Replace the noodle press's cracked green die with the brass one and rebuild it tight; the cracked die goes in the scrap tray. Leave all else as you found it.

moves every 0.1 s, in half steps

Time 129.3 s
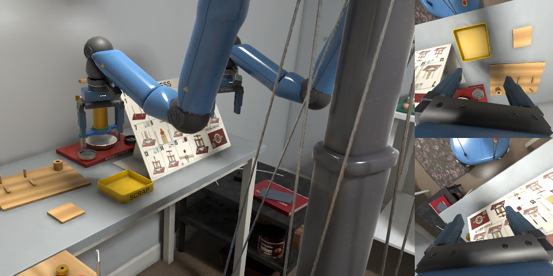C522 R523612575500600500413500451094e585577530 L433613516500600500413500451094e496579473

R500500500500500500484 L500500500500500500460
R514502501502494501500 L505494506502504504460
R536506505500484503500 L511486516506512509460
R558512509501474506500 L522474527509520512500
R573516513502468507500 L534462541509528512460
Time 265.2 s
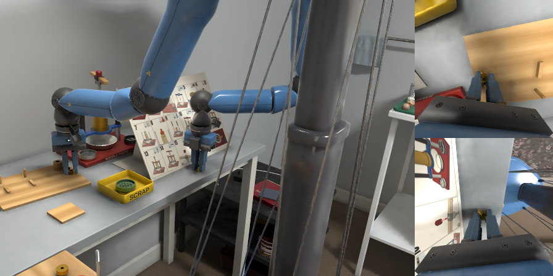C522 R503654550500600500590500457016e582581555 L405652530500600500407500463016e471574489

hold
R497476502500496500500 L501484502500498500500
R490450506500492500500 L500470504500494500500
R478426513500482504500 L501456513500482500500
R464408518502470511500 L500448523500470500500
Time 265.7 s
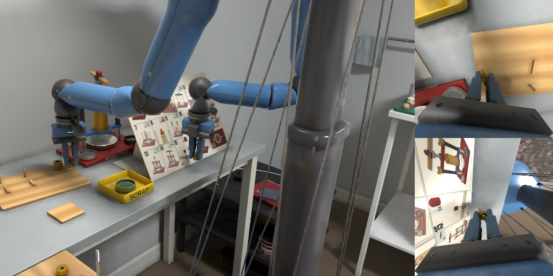C522 R500641552497600500594503467016e582581554 L405645532500600500411500454016e471574489

R457400521503466512500 L500442528500466500500
R455402522503466512500 L499440531500464500500
R453402523505466513500 L499440531500462500500
R450402522506468515500 L499440531500462500500
R446404522507468517500 L499440531500462500500
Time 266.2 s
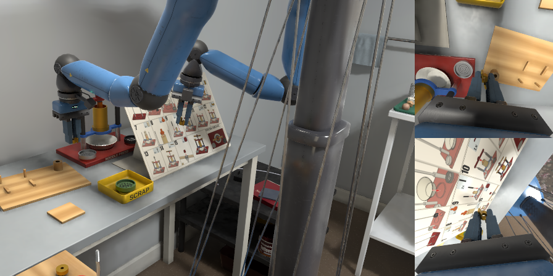C522 R486613558483599501599517499016e573582554 L404628541499600500433500426016e470573493

R444406523510468517500 L498442529500462500500
R441408523513468518500 L498442529502462499500
R438408525513468518500 L501440530502462499500
R433414528512468516500 L499440531500464500500
R427420533514468515500 L499440531499464498500
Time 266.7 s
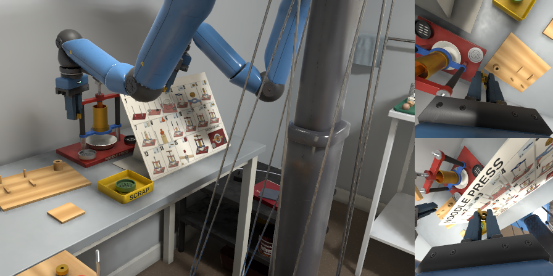C522 R469588565467594504590530532016e555581556 L404611549499600500464500407016e466569499

R421436539515468510500 L499442531499462498500
R416454547516468504500 L499446531500462500500
R414480555515468494500 L500452535500462500500
R414504559513468486500 L499458542500462500500
R420526561511468482500 L498472548500464500500
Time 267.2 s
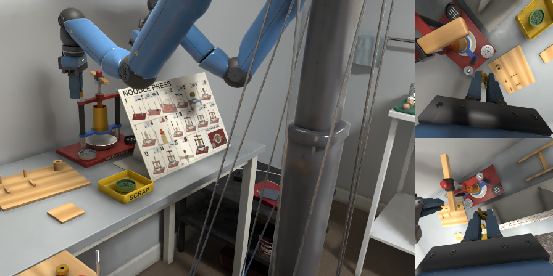C522 R445582580470595505576521561016e530573562 L404598559500600500500500400016e461563507

R426542564509468481500 L500486551500466500500
R432552563508468482500 L501494541500474500500
R437556558506468483500 L500498528500484500500
R450548545504472484500 L501500513
R465536532503478485500 L501498502503498501500
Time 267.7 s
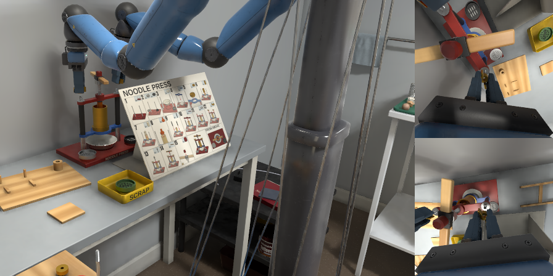C522 R428595595486599504557505582016e512559570 L404597567500600500517500401016e459558513

R484520516499488487500 L501498497
R499506503497496488500 L501500497500500500500
R503502498497500488500
R505500497495500487500
R504498500497500490500
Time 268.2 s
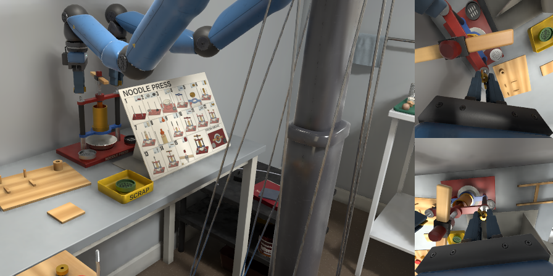C522 R428597596497600501554501584016e505552573 L404597567500600500517500402016e459559513

R503500501499500494500
hold
L502498499
hold
hold
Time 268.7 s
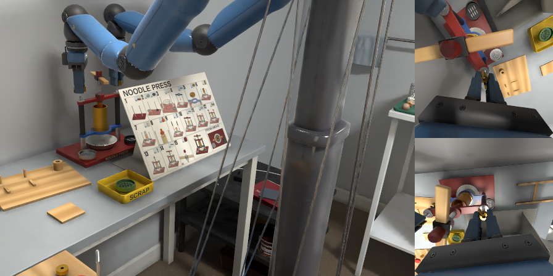C522 R428597596500600500554500584016e504551574 L404597567500600500517500402016e459559513

R502502496 L500502500
R501506495 L499506498
R502512496 L501510497
R502516499 L502514499
R500518500 L502518499
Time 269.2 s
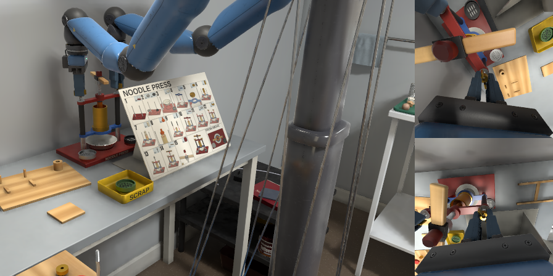C522 R428599595500600500554500584016e504551573 L404600567500600500517500402016e459559512

R500518500 L500518500
R500522500 L498514501
L498510501
R500524500
hold
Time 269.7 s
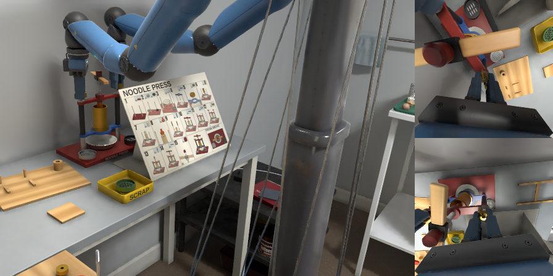C522 R428599595500600501555500584016e504551573 L404602567499600501517501402016e460560512

hold
R500512500
R500504500
R499502503
R498502504
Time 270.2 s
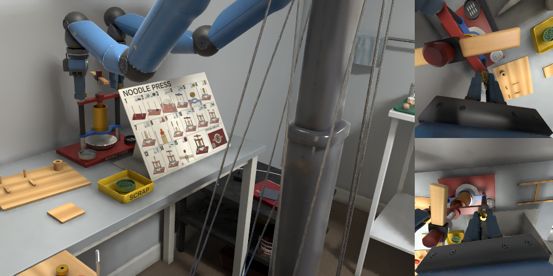C522 R428599596500600500554500584016e504551573 L404602567499600500517501402016e460560512

R497502502
R496502498
R499500494
R500500493
R503502494
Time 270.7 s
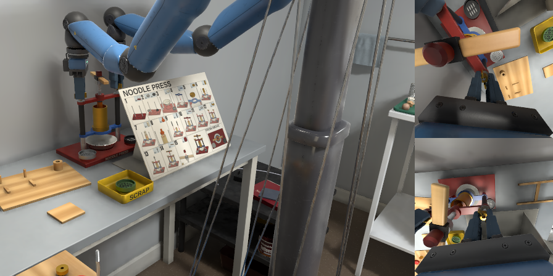C522 R428599595500600501554500584016e504551573 L404602567499600500517500402016e460560512

R503502498
R504502502
hold
R500502504
R499504505
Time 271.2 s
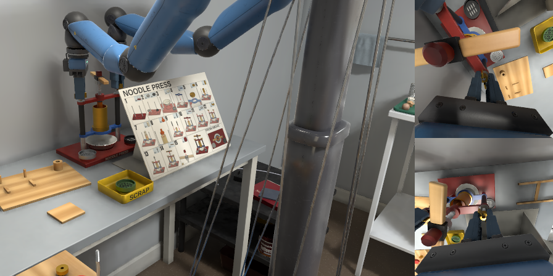C522 R429599595500600500554500584016e505552573 L404602567499600500517501402016e460560512

R496504505
hold
R497504499
R499504498
R499508498
R499512498
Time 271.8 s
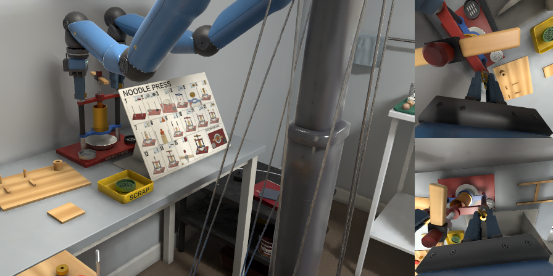C522 R428599596500600501555500584016e504551573 L404602567499600500517500402016e460560512

R499518498
R499522498
hold
hold
R499512498
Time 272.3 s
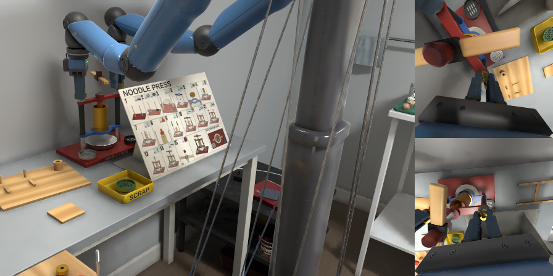C522 R428599596499600501555499584016e504551573 L404602567499600500517501402016e460560512

R499504498
R498502501
R497502502
R496502500
R496502498
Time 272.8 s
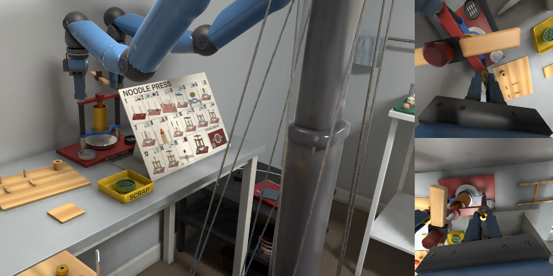C522 R428600596500600501555500584016e504551573 L404602567499600500517500402016e460560512

R499500494
R499500491
R502502492
R505502497
R505502501
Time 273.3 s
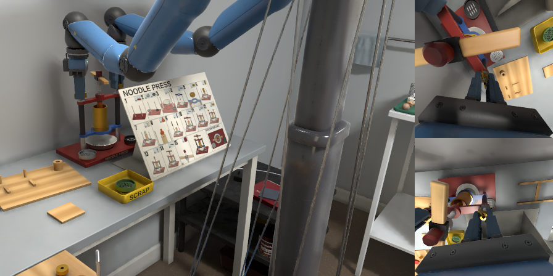C522 R428599595500600500554500584016e504552573 L404602567500600500517500402016e460560512

R505502504
R501502506
R497504506
R494504506
R493504504
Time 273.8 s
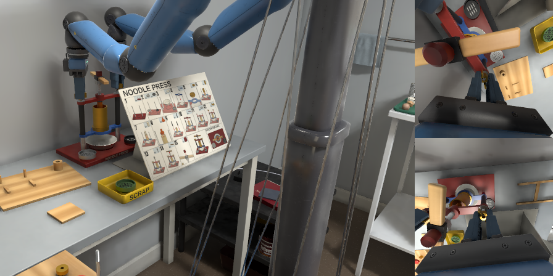C522 R428599596500600500554500584016e504551573 L404602567499600500517500402016e460560512

R496504500
R500504496
R501504495
R502508496
R502512496
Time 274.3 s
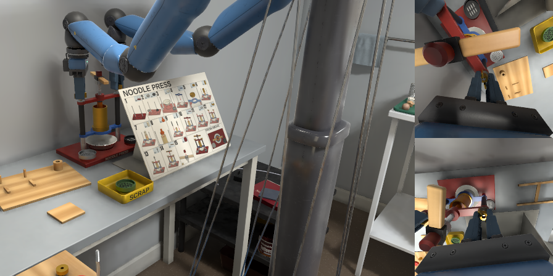C522 R428601596499600501555500584016e504552573 L404602567500600500517500402016e460560512

R502512496
R502508496
hold
hold
R501502495499544498500 L498502501500544500500
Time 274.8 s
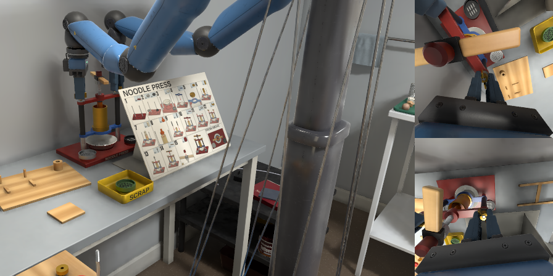C522 R428602596499600501558500581016e505552573 L404602567500600500513500401016e460560512

R501504495499588498500 L498504501500588500500
R501504495497602499500 L498504501500602500500
R501504495497602499500 L498504501500602500500
R501504495497602499500 L498504501500602500500
R501504495497604499500 L498504501500604500500
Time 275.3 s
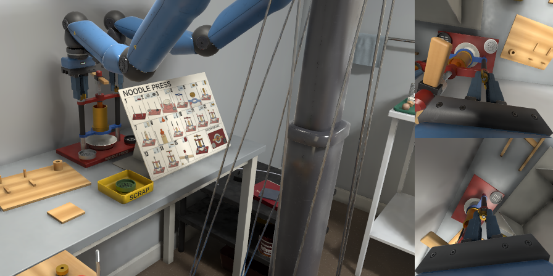C522 R428602596500600501600500499016e504551573 L404602567500600500426500432016e460560512

R501504495497604499500 L498504501500604500500
R502504496497602499500 L498504501500604500500
R502504496497602499500 L498504501500604500500
R502504496499604498500 L500504500500602500500
R502504496499604498500 L500504500500602500500
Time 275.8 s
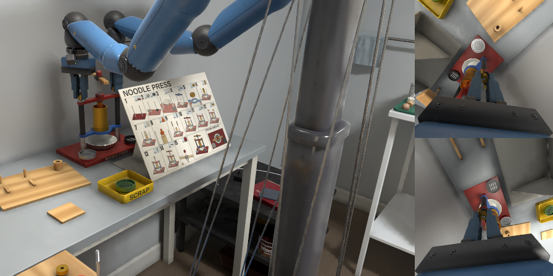C522 R427602596500600501555501416016e504551573 L404602567500600500403500523016e460560512

R504504495497602499500 L500504500500604500500
R504504495497604499500 L500504500500604500500
R504504495499604498500 L500504500500604500500
R504504495499602498500 L500504500500604500500
R504504495497604499500 L500504500500604500500
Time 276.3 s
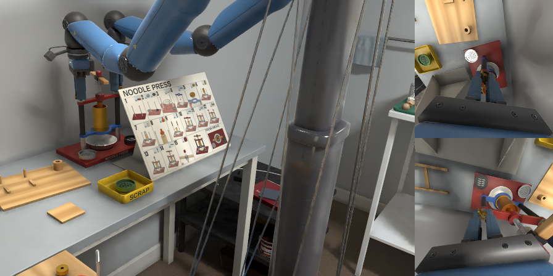C522 R427602596499600501462500408016e504551573 L404602567500600500465500594016e460560512

R504504495497604499500 L500504500500602500500
R504504495497602499500 L500504500500602500500
R503504494497602499500 L500504500500604500500
R503504494499596498510 L500504500500596500510
R503504494499560498508 L500504500500560500508
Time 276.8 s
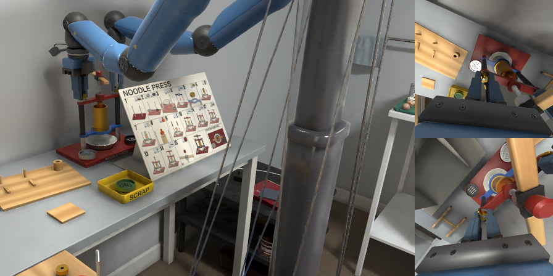C522 R428602596500600501404500474016e504551573 L404602567500600499552500585016e460560512

R503504494497522499500
hold
hold
hold
R500494500500496500500 L500494500500498500500
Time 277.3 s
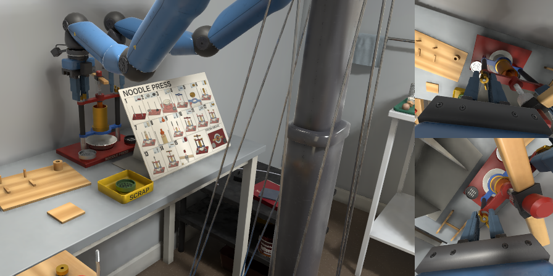C522 R428603595500600500403500478024e504552573 L404603567500600499555500583024e460560512

R501478502500484500500 L500476500500484500500
R500462500500464500500 L500462500500466500500
R500472500500436500500 L500472500500436500500
R500490500500410500500 L502490499500410500500
R500500500500400500500 L502498499500400500500
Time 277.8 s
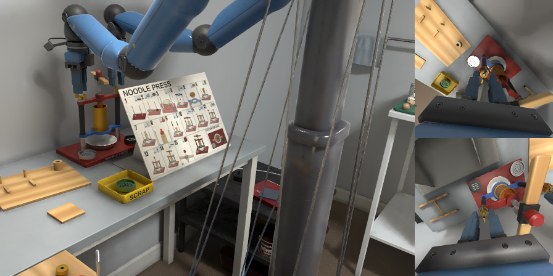C522 R428597596500600500430500428024e504551573 L404597567500600500502500600024e459559513

R500500500500398500500 L500500500500396500500
R502500499500396500500 L500500500500396500500
R502500499500396500500 L500500500500398500500
R502500499500398500500 L502500499500398500500
R500500500500398500500 L502500499500396500500
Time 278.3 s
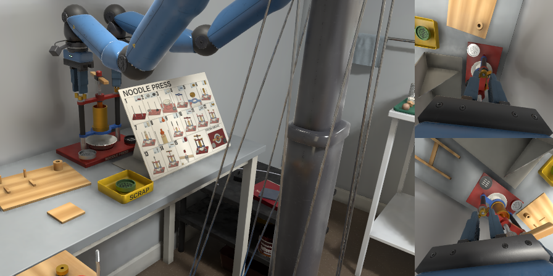C522 R428597596500600500521500402024e504551573 L404597567500600500418500557024e459559512

R500500500500396500500 L500500500500396500500
R500498500500396500500 L500500500500398500500
R500498500500398500500 L500500500500398500500
R500500500500398500500 L500500500500396500500
R500500500500396500500 L500500500500396500500
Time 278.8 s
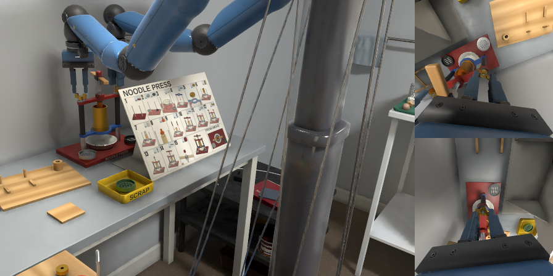C522 R428597596500600500593499464024e503550573 L404597567500600500407500462024e459559512

R500500500500396500500 L502498499500398500500
R502498499500396500500 L502498499500398500500
R502500499501408502500 L500502500500406500500
R500516500501458502500 L500516500500456500500
R500528500500516500500 L500526500500516500500
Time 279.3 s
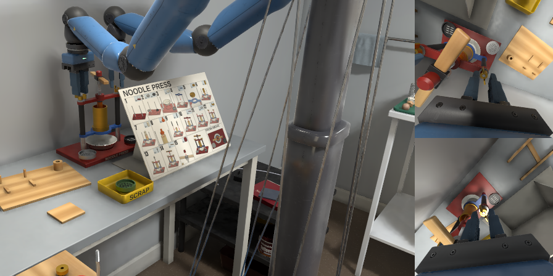C522 R428600596500600500596500529024e504551573 L404600567500600500450500413024e459559512

R500520500500562500500 L502520499500562500500
R500506500500590500500 L500506500500590500500
R500500500500600500500 L500500500500602500500
R500498500500604500500 L500498500500604500500
R502498499500604500500 L500498500500602500500
